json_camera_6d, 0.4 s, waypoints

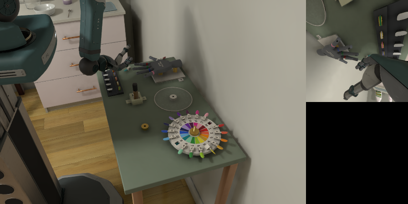R -111 -224 1183, 63 -69 35, 0 46 89, 75, tips 15 2 125, 21 88 125, 5 95 125. Base. Camera 1517, -2 -77 -64
{"arm": {"position": [-0.111, -0.224, 1.183], "rotation": [0.773, 0.564, -0.290, 0.001, 0.456, 0.890], "gripper": 0.075, "thumb": [0.015, 0.002, 0.125], "index": [0.021, 0.088, 0.125], "middle": [0.005, 0.095, 0.125]}, "base": [0.000, 0.000, 0.000]}

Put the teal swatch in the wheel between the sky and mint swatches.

{"arm": {"position": [-0.107, -0.229, 1.192], "rotation": [0.497, 0.855, -0.149, -0.314, 0.337, 0.888], "gripper": 0.051, "thumb": [0.015, 0.010, 0.124], "index": [0.021, 0.068, 0.125], "middle": [0.004, 0.077, 0.125]}, "base": [0.000, 0.000, 0.000]}
